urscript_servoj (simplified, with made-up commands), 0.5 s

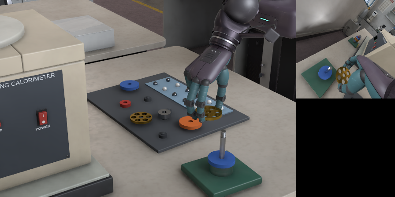R joints -58 46 -24 103 -22 1 51, 501 324 151, 0 0 -100, 96 28 0, 53, tips 15 12 124, 24 80 125, 6 81 125, -10 43 56, -22 41 51. Torso joints 727. Base. Camera 1063 1105 631, -42 -80 -43, -88 47 -1
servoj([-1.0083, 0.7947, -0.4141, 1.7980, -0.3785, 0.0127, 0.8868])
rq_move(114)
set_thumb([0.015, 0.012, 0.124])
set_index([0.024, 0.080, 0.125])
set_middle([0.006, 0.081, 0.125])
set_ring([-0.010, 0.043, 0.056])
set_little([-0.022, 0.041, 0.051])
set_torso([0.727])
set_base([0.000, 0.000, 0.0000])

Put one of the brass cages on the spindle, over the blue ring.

servoj([-1.1139, 0.8795, -0.4474, 1.6919, -0.3137, 0.0832, 0.9437])
rq_move(153)
set_thumb([0.016, 0.027, 0.122])
set_index([0.023, 0.072, 0.125])
set_middle([0.006, 0.073, 0.123])
set_ring([-0.010, 0.044, 0.056])
set_little([-0.021, 0.041, 0.052])
